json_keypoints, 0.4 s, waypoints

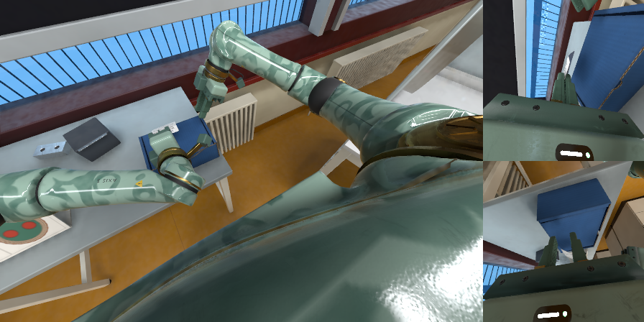R 532 -121 1000, 2 54 -84, -100 4 0, 26. L 466 7 1028, 95 -1 -31, -31 0 -95, 0. Base. Camera 113 -33 1386, 42 -25 -87, -50 -86 0
{"right": {"points": [529.6, -185.1, 1101.3, 554.5, -121.5, 1000.0, 509.0, -119.9, 1000.1]}, "left": {"points": [352.4, 9.0, 1065.6, 463.3, 7.2, 1018.5, 469.6, 7.2, 1037.7]}, "base": [0.0, 0.0, 0.000]}

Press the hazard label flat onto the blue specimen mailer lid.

{"right": {"points": [529.3, -184.8, 1101.6, 554.5, -121.2, 1000.5, 509.0, -119.4, 1000.5]}, "left": {"points": [340.5, -8.3, 1066.2, 451.2, -11.2, 1018.8, 457.8, -11.2, 1038.7]}, "base": [-0.2, -0.3, 0.000]}
